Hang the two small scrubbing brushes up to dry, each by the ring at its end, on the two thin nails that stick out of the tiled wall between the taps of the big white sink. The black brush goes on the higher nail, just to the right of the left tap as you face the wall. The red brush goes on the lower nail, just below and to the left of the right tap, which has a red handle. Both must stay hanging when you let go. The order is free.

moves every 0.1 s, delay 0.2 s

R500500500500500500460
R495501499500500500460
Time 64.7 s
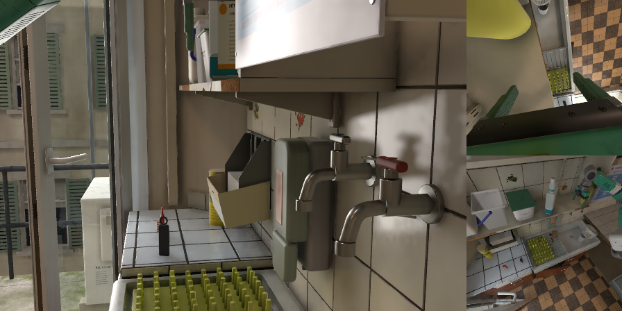C507 R499478455500600500402500483110e462452384

R488503498500500500460
R475507496500500500478
R462511493
R452516492501501501500
R448519493504503503500
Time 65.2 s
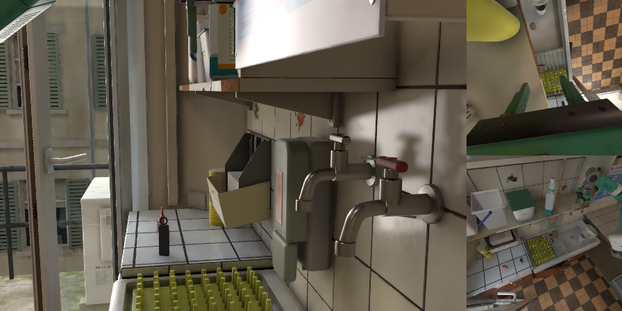C507 R493480454500600500402500483060e461453381

R455523497506507506500
R470525502507512510500
R484526506508515511500e498521485
R491526508509516511500e498521486
R495525509509516510500e498522487
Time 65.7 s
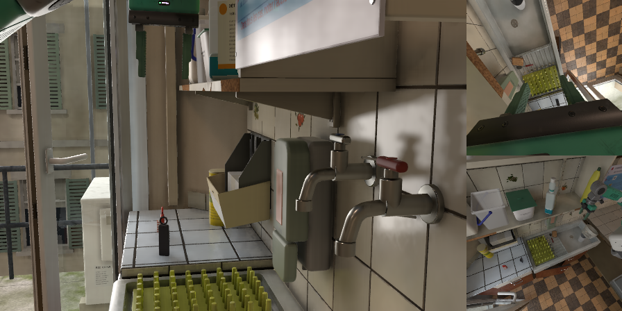C507 R472491453493599509400493495060e458461369

R498523510510516509500e500528489
R499523510510516509500e500533489
R499523509509517508500e498532488
R499523509508517508500e495528487
R499523509508517507500e493523488
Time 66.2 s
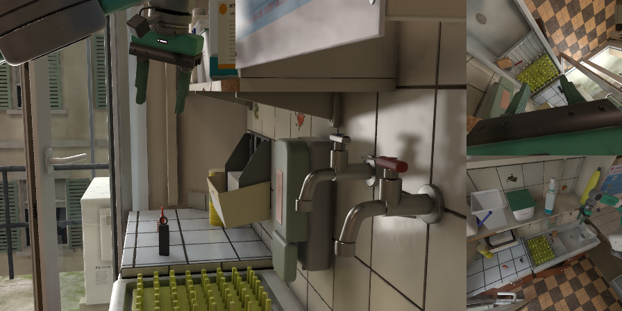C507 R471504458482594530406474523060e457476362

R500523509508517507500
R500522509508518506500
R500523509507518506500
R500523509507518506500
R501524509506518507500e490519490
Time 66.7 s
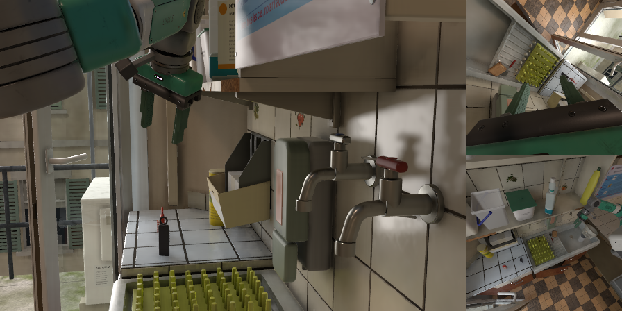C507 R470515462483587546419461543060e454486357

R501525508505519507500e490516491
R501524508504519507500e491514492
R501525508504518507500e492513494
R501525508503518507500e493513495
R501526508503518508500e494514497
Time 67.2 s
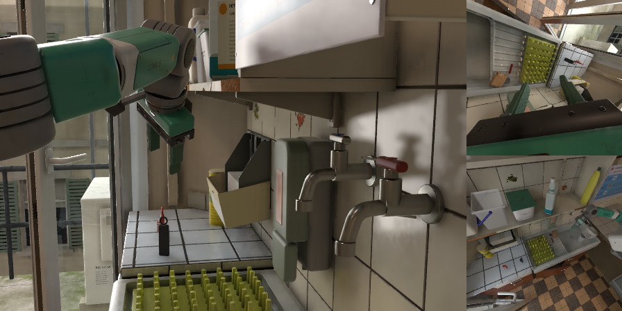C507 R471527467489581558442447562060e449496352

R500526509502518509500
R500526508501517510500
R500526508500516511500e502506503
R500526508500515512500e504501504
R500526509500515512500e505504506
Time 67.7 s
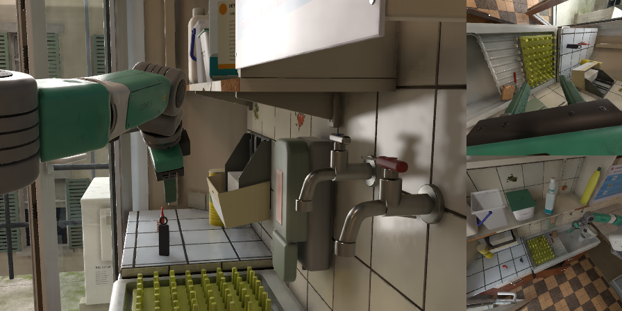C507 R471540471496577563472438574060e447502351

R499525509500515513500e503512505
R499525509500514514500e503516507
R499525509501513515500e502518507
R499525509501512516500
R497524509501511517500
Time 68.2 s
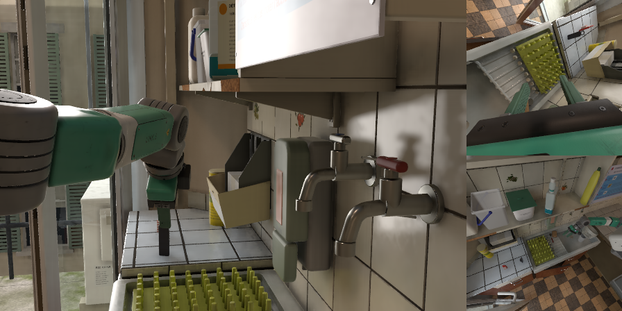C507 R471554476494576565507436576060e449507354

R498523510502510517500
R498523510503510517500
R498522511503509518500
R497521511503508518500
R498520511504508518500
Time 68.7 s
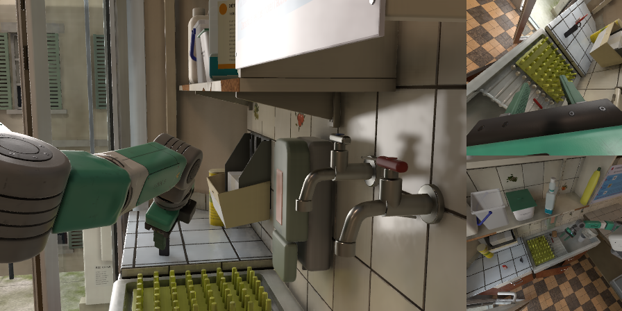C507 R470566481484570569540440570060e449518358

R498520511505508518500
R498519511506508518500
R498517512506507518500
R498517511506507517500
R499517512506507517500
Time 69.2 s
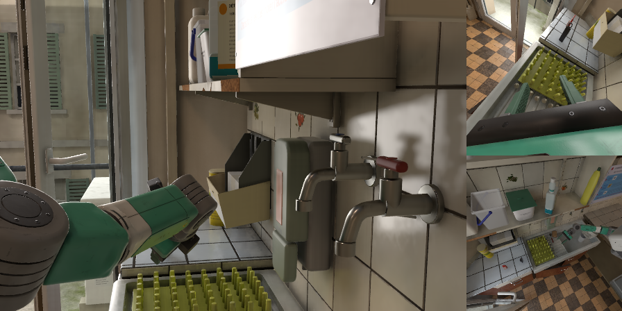C507 R468576487473555579568454556060e444535365

R499517512507507517500e486526513
R499516512508507517500e485526514
R500516512508508517500
R500516512507509517500
R501516512507510517500
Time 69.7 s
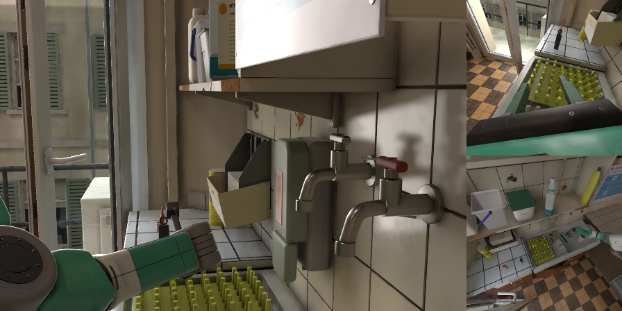C507 R468584492469538587584469544060e439546370

R501517512506510517500
R500518512505510515500
R501517512503509513500
R501513509501508510500
R501509505500505507500
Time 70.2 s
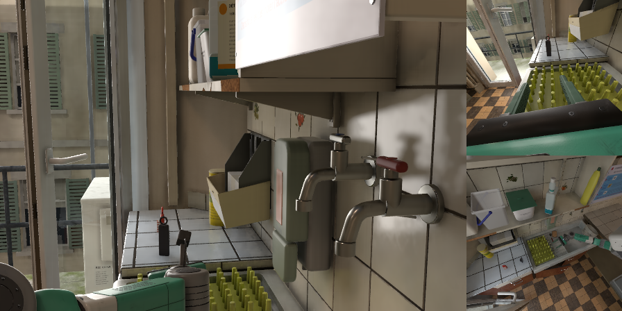C507 R468593499477519595597494525060e428560379

R501505502500503503500
hold
hold
hold
B501500500
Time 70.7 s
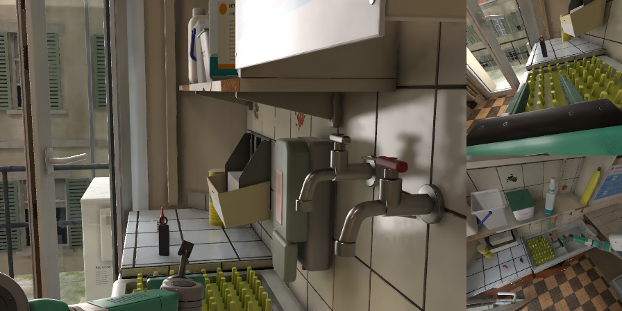C507 R469596501480517597598500520060e426562381

B507500500
B517500500
B529500500
B540500500
B550500500
B557500500
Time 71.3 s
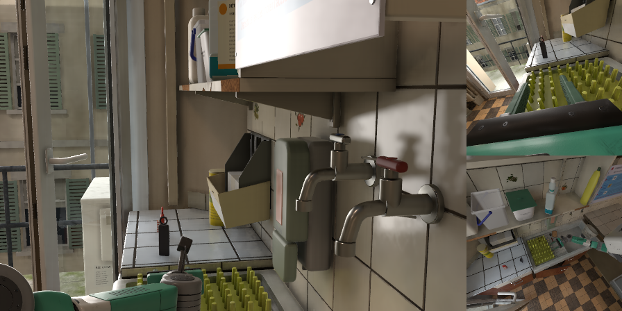C507 R467596511480517596598500520060e424562392

B563500500
B566500500
B569500499
B567500499
B564500500
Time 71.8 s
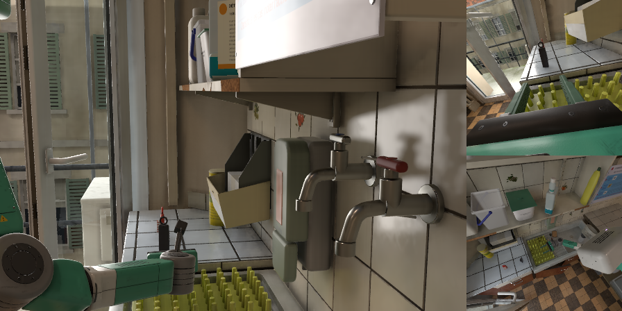C507 R461596544480517597598500520060e418562424

B558500500
B552500500
B543500500
B533500500
B522500500
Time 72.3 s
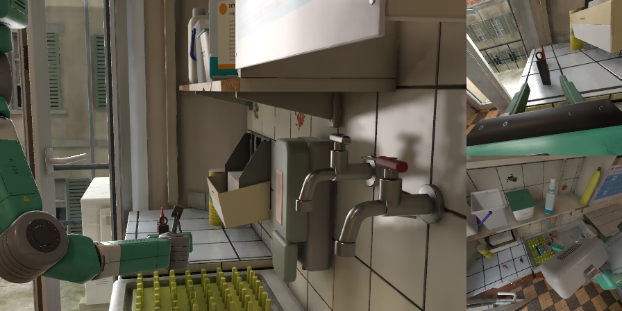C507 R456596574480517597598500520060e413562454

B510500500
hold
hold
hold
hold
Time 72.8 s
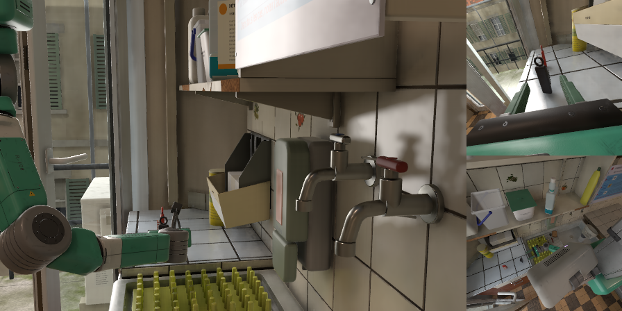C507 R455596579480517597598500520060e412562459

hold
R498504506
R496509513500501500500
R492515523500502500500
R491518528500503500500
R492515528
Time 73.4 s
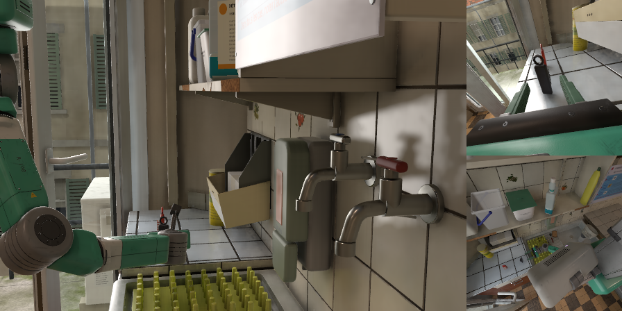C507 R453599584482517597598500519060e411564463

R494510525
R496506519499501500500
R497503515
R499501508
hold
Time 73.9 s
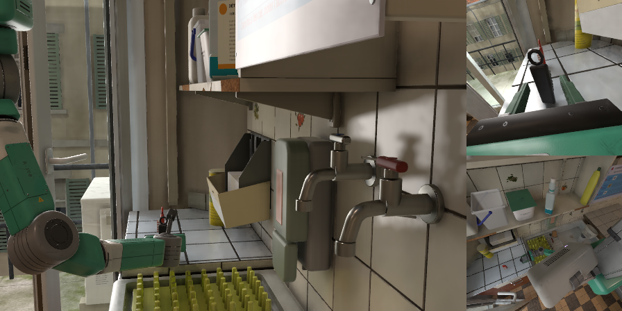C507 R450604595483518597599500517060e411567471

hold
R500500500500500500460
R500500500500500500460
R500500500500500500460
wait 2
R500500500500500500460
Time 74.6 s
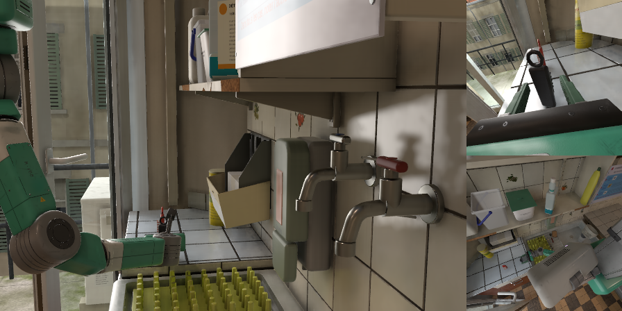C507 R450604596484518597599500517054e412567473

R500500500500500500467
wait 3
R500493498
R501485495
R505474486501500500500
R510468476502500500500
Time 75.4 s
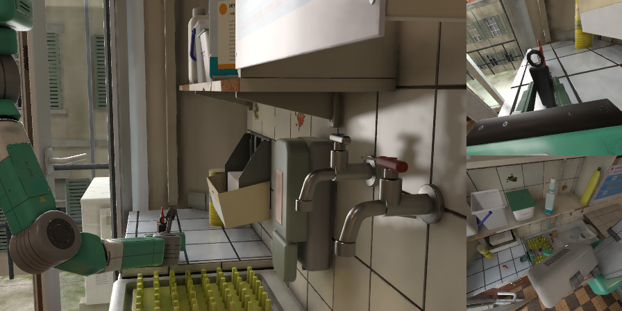C507 R450603596484518597599500516033e412566471

R516472463505501501500e495492473
R521481455509502501500
R524487451512502501500
R525488450514502501500
R526488449516501502500
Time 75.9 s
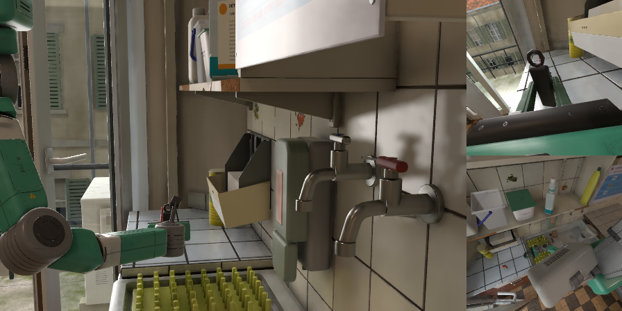C507 R458590580486510599599499514033e408564460

R525488449516501502500
R525488449516502501500
R525487449516502501500e502499501
R525487448515503501500e505497500
R525485448514504500500e504500503
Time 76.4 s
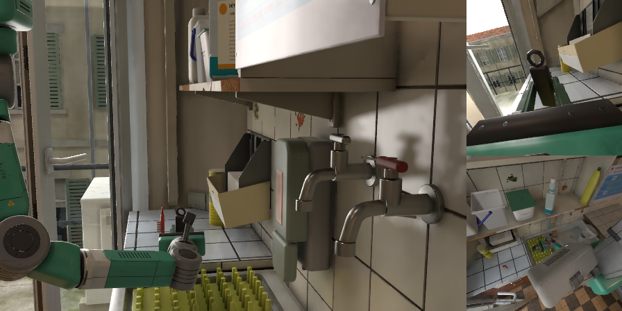C507 R469585556489487599599499511033e403566460

R523484448513505500500e499505509
R522483449512506500500e497507513
R521482449511507500500e497507514
R521480449509508500500e498505512
R520479449507510500500e497504509
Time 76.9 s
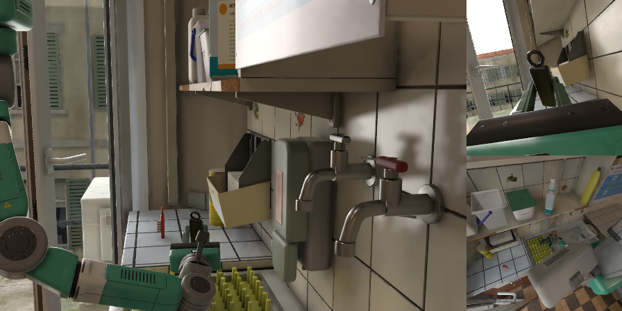C507 R481577530496465594600498503033e403567462

R519478449505511499500e498503507
R518478449503511499500e498504506
R518477450501512500500e498503505
R517476451499513501500e497503504
R516475451498515501500e497502503
